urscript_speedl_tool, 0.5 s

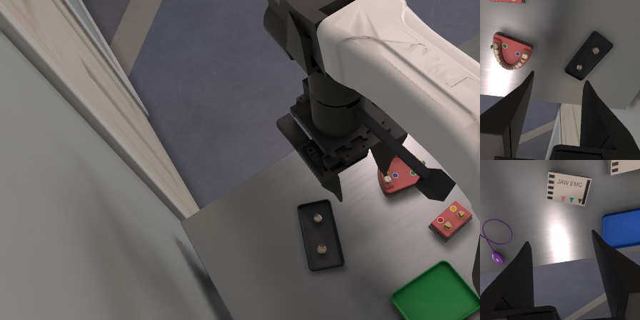R 538 542 551, 0 100 0, -87 0 -49, 75. L 22 546 255, -4 100 -2, -87 -4 -48, 61. Camera 669, -20 86 47, 97 23 0

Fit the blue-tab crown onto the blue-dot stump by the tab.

speedl(in_tool([0.000, 0.000, 0.000, 0.00, 0.00, 0.00]), a=5) # right
rq_move(0) # right
speedl(in_tool([-0.010, 0.022, 0.031, 0.01, 0.00, 0.58]), a=5) # left
rq_move(85) # left
